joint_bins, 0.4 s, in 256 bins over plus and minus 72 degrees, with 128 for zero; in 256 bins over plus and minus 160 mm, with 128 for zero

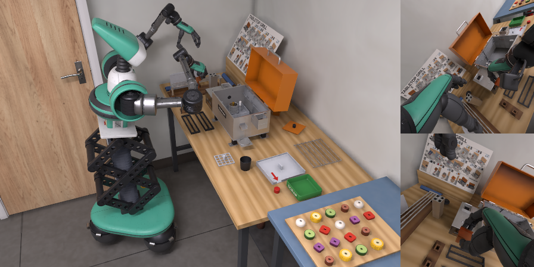R joints 95 18 -70 109 54 -94 89, 481 86 252, 2 27 -96, 100 -3 1, 23, tips 15 27 124, 24 64 126, 6 65 125, -10 42 56, -22 42 51. L joints 101 55 -43 109 88 -102 26, 463 203 403, -1 0 -100, -91 42 1, 96, tips 15 12 123, 21 -106 124, 4 -106 125, -13 -107 122, -28 -104 102. Torso joints 205. Base. Camera -51 -1817 1265, 22 78 -58, 96 -29 -4

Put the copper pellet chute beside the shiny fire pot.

133 135 138 114 137 131 107 22 128 128 128 128 128 128 128 128 128 128 128 128 128 128 128 128 128 128 128 128 128 128 255 128 128 128 128 128 128 128 128 128 128 128 128 128 128 128 128 128 128 128
